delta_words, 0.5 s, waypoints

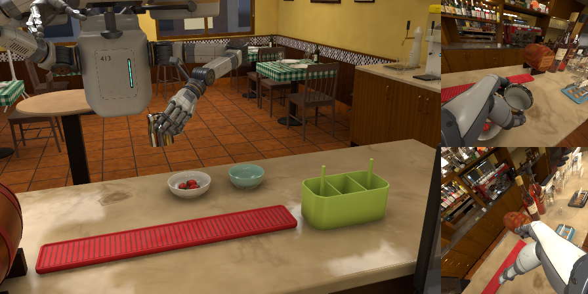R -408 60 1061, 67 48 -57, -71 19 -68, 96, tips 15 -12 123, 21 106 124, 4 106 125, -13 107 122, -28 104 102. L -193 357 1128, -68 70 -20, -14 15 98, 60, tips 15 -11 124, 21 -84 125, 4 -87 126, -12 -84 121, -27 -81 110. Camera 559, -1 36 93, 100 3 0

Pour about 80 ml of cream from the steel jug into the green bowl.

R right 0 L right 125 down 10 near 4 tipnear 9 ccw 16 tipright 9 close 15t502459489i499523497m500514498r501505499l500500500
